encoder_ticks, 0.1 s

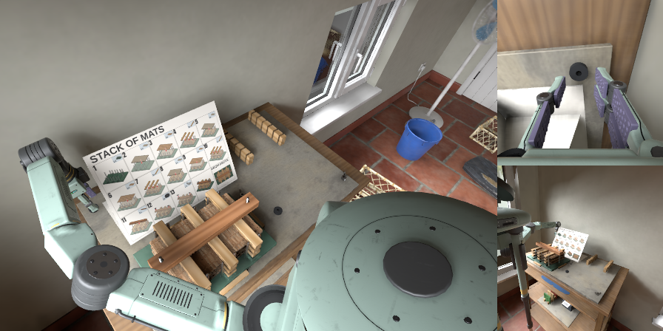R joints -12 107 103 53 58 90 -94, 848 -196 59, -11 -16 -98, 82 -57 0, 42. Torso joints 619. Base. Camera 294 171 891, 13 -64 -76, -94 -31 11
1907,3264,3218,2646,2708,3068,982,42,619,0,0,2048

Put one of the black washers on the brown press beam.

1896,3254,3222,2663,2713,3053,982,42,619,0,0,2048
